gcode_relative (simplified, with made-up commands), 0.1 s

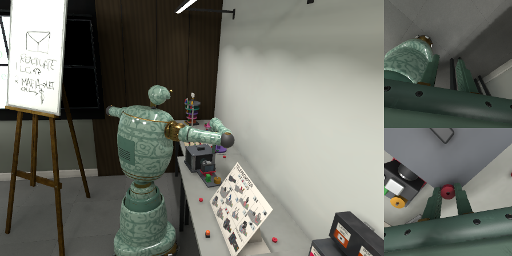R 418 -314 154, 0 0 -100, 90 43 0, 24. L 334 357 53, -1 0 -100, 98 -18 -1, 32. Base. Camera -947 -1205 919, 73 59 -35, 64 -77 4

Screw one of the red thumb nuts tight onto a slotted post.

T1 G91 G1 X0.0 Y0.0 Z0.0 A0.0 B0.0 C0.0 S34.5
